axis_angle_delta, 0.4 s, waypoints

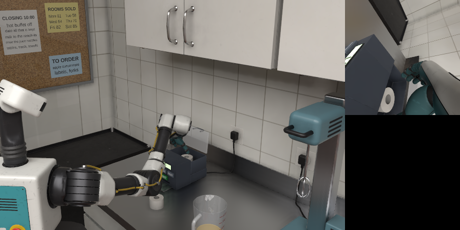R 683 -445 155, 34 -33 -88, 79 61 7, 82, tips 15 -1 124, 21 95 126, 4 95 125, -13 96 121, -27 96 106. Camera -867 -512 840, 95 7 -32, 7 -100 0

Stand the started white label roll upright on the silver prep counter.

position: -0.1 0.2 -0.6; rotation: -0.31 0.37 0.88 8.5; gripper: 8.1; thumb: 0.0 0.0 0.0; index: 0.0 0.0 0.0; middle: 0.0 0.0 0.0; ring: 0.0 -0.1 0.0; little: 0.0 0.0 0.0
